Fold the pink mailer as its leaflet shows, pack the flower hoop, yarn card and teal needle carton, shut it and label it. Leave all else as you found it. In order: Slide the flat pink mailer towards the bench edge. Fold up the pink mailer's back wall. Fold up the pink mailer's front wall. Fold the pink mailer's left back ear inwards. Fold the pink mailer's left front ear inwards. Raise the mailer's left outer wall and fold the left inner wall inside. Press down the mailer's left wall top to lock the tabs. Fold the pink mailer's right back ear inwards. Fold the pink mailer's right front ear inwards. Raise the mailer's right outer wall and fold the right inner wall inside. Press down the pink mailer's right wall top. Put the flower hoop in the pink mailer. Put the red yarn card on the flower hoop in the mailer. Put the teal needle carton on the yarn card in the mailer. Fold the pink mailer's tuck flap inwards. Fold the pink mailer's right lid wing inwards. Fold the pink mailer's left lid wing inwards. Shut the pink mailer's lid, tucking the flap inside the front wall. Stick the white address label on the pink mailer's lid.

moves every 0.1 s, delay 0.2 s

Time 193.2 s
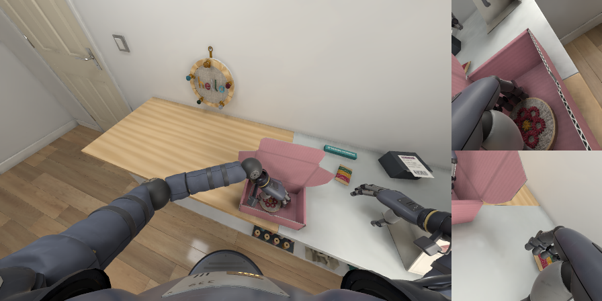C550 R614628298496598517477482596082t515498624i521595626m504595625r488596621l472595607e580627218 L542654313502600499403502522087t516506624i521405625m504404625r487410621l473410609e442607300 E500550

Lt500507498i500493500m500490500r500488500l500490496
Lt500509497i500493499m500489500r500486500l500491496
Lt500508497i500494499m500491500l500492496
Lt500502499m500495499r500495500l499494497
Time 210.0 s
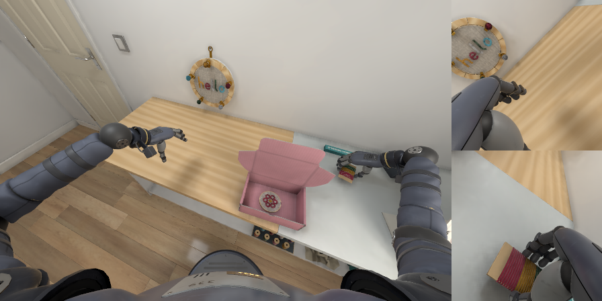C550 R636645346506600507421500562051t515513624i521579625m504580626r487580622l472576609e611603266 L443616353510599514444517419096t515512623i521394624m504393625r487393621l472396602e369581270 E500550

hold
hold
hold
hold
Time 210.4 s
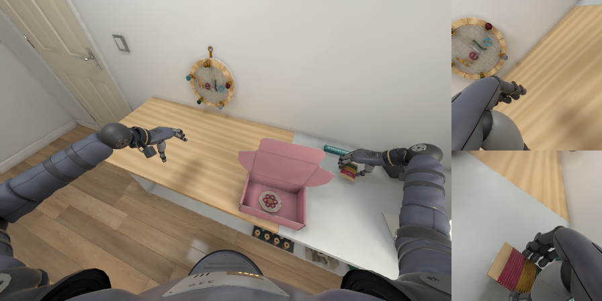C550 R636644346506600507421500562051t515513624i521579625m504580626r487580622l472576609e611603266 L443616353510599514444517419096t515512623i521394624m504393625r487393621l472396602e369581270 E500550

hold
hold
hold
hold
hold
hold
hold
hold
hold
hold
hold
hold
R500500500
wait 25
R490496485501506501500
R480491470502512501500e489529456
R476488462502514501500
R476488462501515502500
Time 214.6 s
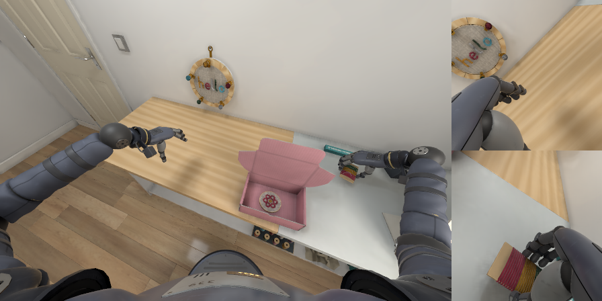C550 R630642337506600508429498570051t515513624i521579625m504580626r487580622l472576609e608609256 L443616353510599514444517419096t515512623i521394624m504393625r487393621l472396602e369581270 E500550

R477490464501515502500
R477490466501513502500
R477490465 L500500500
R477491464500500501500t499515498r501497499
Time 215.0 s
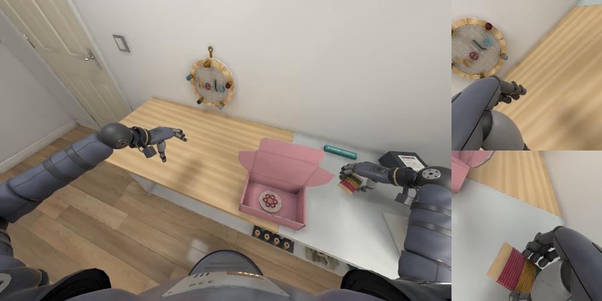C550 R621637323505599509444495583051t515513624i521579625m504580626r487580622l472576609e600619237 L443616353510599514444517419096t515512623i521394624m504393625r487393621l472396602e369581270 E500550

R477492464500497501500e484507472
R477492464500495501500e484505474
R477492465500493500500e486502474
R476492466499493500500e488499473
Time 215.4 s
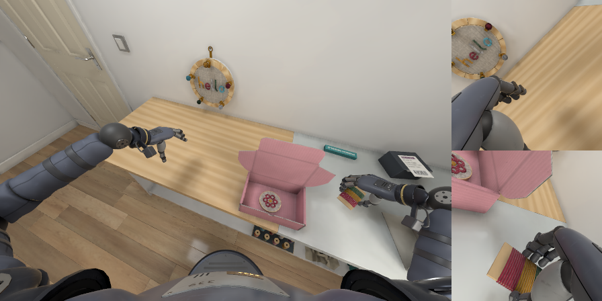C550 R611633307504599510442494581051t515513624i521579625m504580626r488580622l472576609e593622224 L443616353510599514444517419096t515512623i521394624m504393625r487393621l472396602e369581270 E500550

R471493474499490500500e497492472
R465496483499487500500e503490477
R461498491499485500500
R458499498499484500500
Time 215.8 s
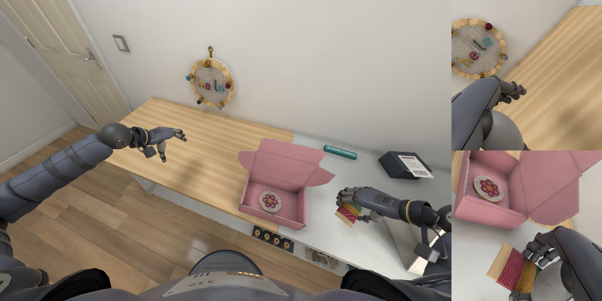C550 R598631295504599510431496572051t515513624i521579625m504580626r488580622l472576609e590620212 L443616353510598514444517419096t515512623i521394624m504393625r487393621l472396602e369581270 E500550

R458500506499486499500
R459501512499489499500
R459501514499490500500e501506520
R459501515500491500500e499508523
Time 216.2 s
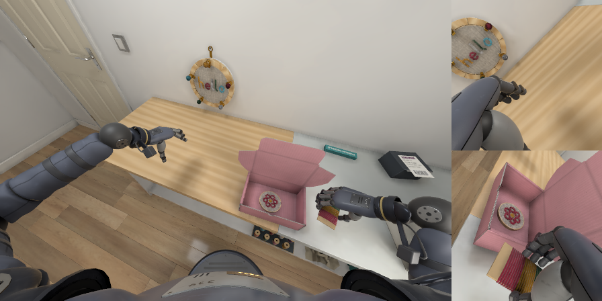C550 R577631298503600509416498554051t515513624i521579625m504580626r488580622l473576609e591620214 L443616353510598514444517419096t515512623i521394624m504393625r487393621l472396602e369581270 E500550

R460501515500492500500e498508525
R460501516500494500500e497508527
R460501516500495500500e494508529
R460501516500495500500e491509530
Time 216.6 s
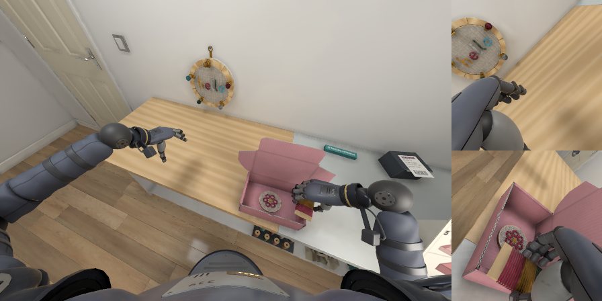C550 R561631304503600509411499545051t515513624i521579625m504580626r488580622l472576609e591623225 L443616353510599514444517419096t515512623i521394624m504393625r487393621l472396602e369581270 E500550

R460501517500495500500t501515498i499492499r500498500e488508531
R463503516500496500500e486507528
R476514510500498500500e488505509
R491526503e492503489
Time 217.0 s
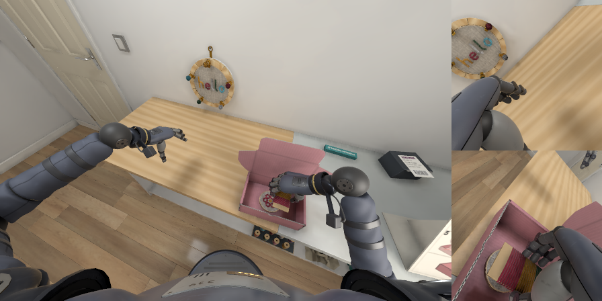C550 R544632311504600508408500539051t515513624i520579625m504580626r488580622l472576609e586627239 L443616353510598514444517419096t515512623i521394624m504393625r487393621l472396602e369581270 E500550

R499531499e495502481
R501528499e496501483
R501521500e497500488
R500514500e498500493
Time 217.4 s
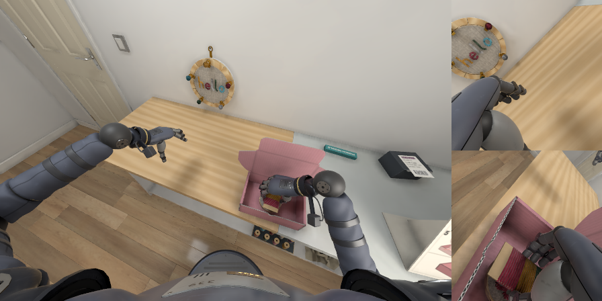C550 R542644312503600508408500538051t515513624i520579625m504580626r488580622l473576609e583628233 L443616353510598514444517419096t515512623i521394624m504393625r487393621l472396602e369581270 E500550

R500511500e498500495
R500509500
R500506500
hold
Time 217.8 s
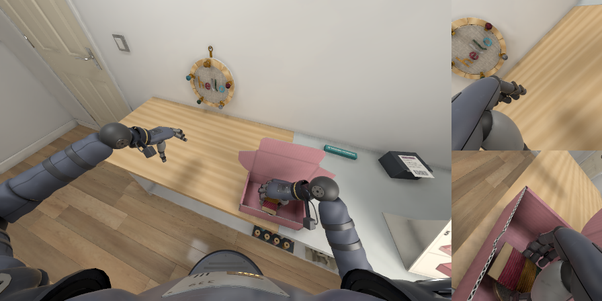C550 R542650312503600508408500538051t515513624i520579625m504580626r488580622l473576609e582628231 L443616353510598514444517419096t515512623i521394624m504393625r487393621l472396602e369581270 E500550

hold
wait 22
Rt499515498i501492499m501497500
hold
hold
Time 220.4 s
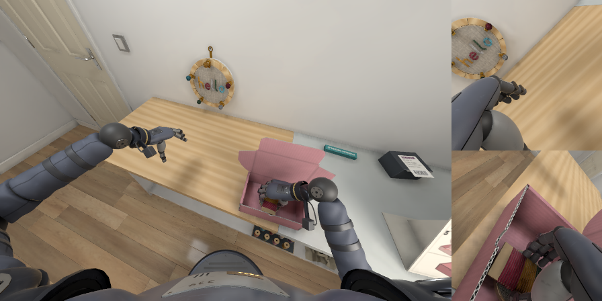C550 R542650312503600509408500538051t515513624i521579625m504580626r488580622l473576609e582628230 L443616353510598514444517419096t515512623i521394624m504393625r487393621l472396602e369581270 E500550

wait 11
Rt501515498
hold
hold
hold
hold
Rt500508500i500496500m500498500r500499500
Rt499500500i500499500m500499500r500499500
Rt500499500i500502500m500502500r500502500l500502500
Rt500498500i500503500m500503500r500503500l500503500
Rt500497500i500504500m500505500r500505500l500505500
Rt500494500i500506500m500506500r500506500l500511500
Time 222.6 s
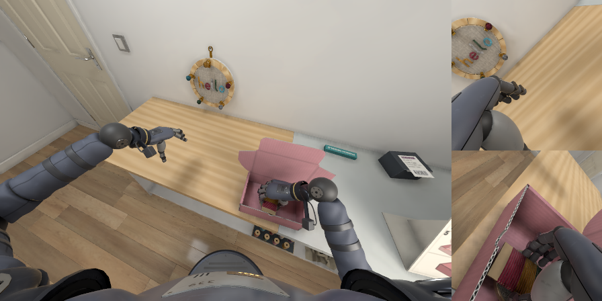C550 R542650312503600508408500538055t515511624i521581625m504582626r488581622l472578609e582628230 L443616353510598514444517419096t515512623i521394624m504393625r487393621l472396602e369581270 E500550

Rt500495500r500505500l500511500
Rt500497500
hold
hold
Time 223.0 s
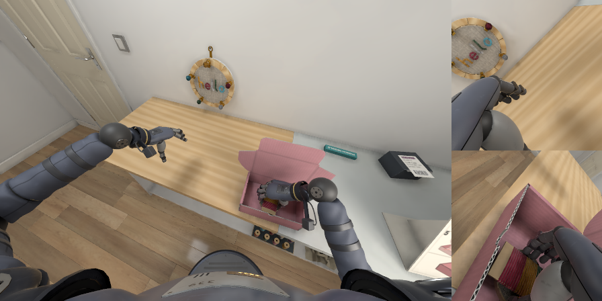C550 R542650312503600508408500538066t515506624i521587625m504587626r488588622l472590609e582628230 L443616353510598514444517419096t515512623i521394624m504393625r487393621l472396602e369581270 E500550

R500496500t500501500m500500499
R500490500
R500482500
R500474500
R501469500
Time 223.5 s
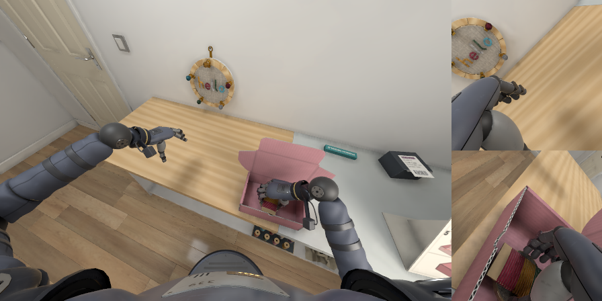C550 R542647312503600508408500538066t515507624i521587625m504587625r488588622l472590609e583628232 L443616353510598514444517419096t515512623i521394624m504393625r487393621l472396602e369581270 E500550

R501465499e503499521
R511472495500501500500e505498509
R530486487500505501500e512494484
R544496481500507501500e515491465
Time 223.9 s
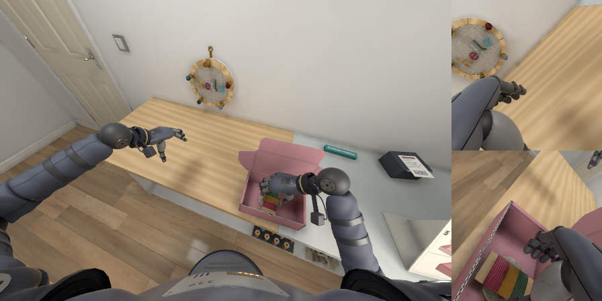C550 R544632311503600509408500539065t515507624i521587625m504587625r488588622l472590609e585627238 L443616353510599514444517419096t515512623i521394624m504393625r487393621l472396602e369581269 E500550

R549499479500507501500e512489461
R549499480500509501500e507489462
R548499482500511500500e501491465
R548499482500514500500e497493469
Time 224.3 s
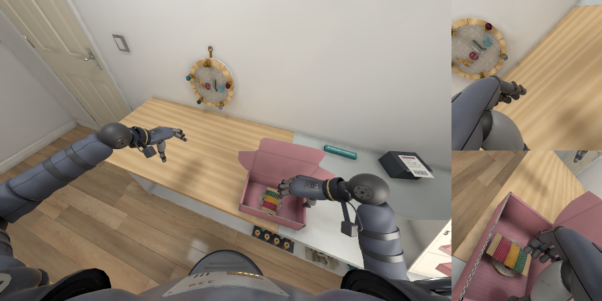C550 R561631304502600509412498548065t515507624i521587625m504587625r488588622l472590609e590623222 L443616353510598514444517419096t515512623i521394624m504393625r487393621l472396602e369581270 E500550

R549499483500516500500e494494472
R547500486500517501500e493496479
R544500491500518501500
R540501497500518501500
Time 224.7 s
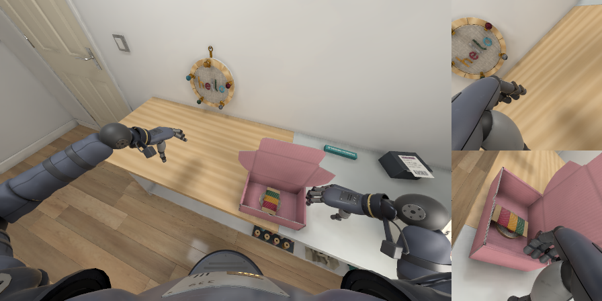C550 R583630296503600509425496566065t515507624i521587625m504587625r488588622l472590609e588620210 L443616353510598514444517419096t515512623i521394624m504393625r487393621l472396602e369581270 E500550

R535501503499518501500
R532502509499518502500
R532502516500518502500
R530502525500518501500
